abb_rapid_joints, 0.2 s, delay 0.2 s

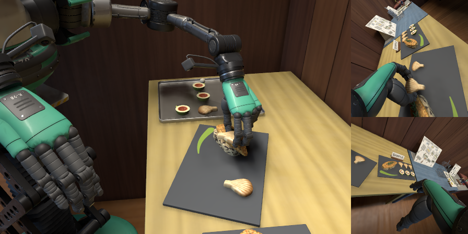R joints 84 63 -65 128 62 -87 61, 466 -183 226, 0 0 -100, 100 0 0, 96, tips 15 -12 123, 21 106 124, 4 106 125, -13 107 122, -28 104 102. L joints 77 58 -76 93 85 -51 -10, 570 215 87, 0 0 -100, -75 66 0, 39, tips 15 -19 124, 24 -73 125, 6 -73 125, -10 -42 56, -22 -42 51. Torso joints 257. Base. Camera 773 -359 504, -47 72 -51, 85 52 -4
T_ROB_R: MoveAbsJ [84.5,63.2,-64.9,128.0,61.8,-87.1,60.8], vmax, fine, tool0;
T_ROB_R: g_MoveTo 96.0;
T_ROB_R: Set_thumb [15.0,-12.0,123.1];
T_ROB_R: Set_index [21.1,105.6,124.2];
T_ROB_R: Set_middle [4.0,106.3,125.3];
T_ROB_R: Set_ring [-12.5,106.7,121.6];
T_ROB_R: Set_little [-28.1,104.3,102.2];
T_ROB_L: MoveAbsJ [76.9,57.8,-76.5,92.7,85.4,-51.1,-9.7], vmax, fine, tool0;
T_ROB_L: g_MoveTo 39.2;
T_ROB_L: Set_thumb [15.0,-19.1,123.9];
T_ROB_L: Set_index [23.6,-73.4,125.2];
T_ROB_L: Set_middle [5.9,-73.4,125.4];
T_ROB_L: Set_ring [-9.9,-42.5,55.7];
T_ROB_L: Set_little [-21.7,-41.8,50.7];
Set_torso [256.8];
Set_base [0.0,0.0,0.0];

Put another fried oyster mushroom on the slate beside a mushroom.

T_ROB_R: MoveAbsJ [84.4,63.3,-64.9,128.0,61.8,-87.0,60.8], vmax, fine, tool0;
T_ROB_L: MoveAbsJ [79.8,39.7,-79.1,78.9,81.9,-51.2,-7.7], vmax, fine, tool0;
T_ROB_L: g_MoveTo 24.5;
T_ROB_L: Set_thumb [14.6,-29.1,122.0];
T_ROB_L: Set_index [22.8,-67.8,124.4];
T_ROB_L: Set_middle [5.9,-69.3,123.9];
T_ROB_L: Set_ring [-10.0,-42.6,55.6];
T_ROB_L: Set_little [-21.3,-41.8,50.6];
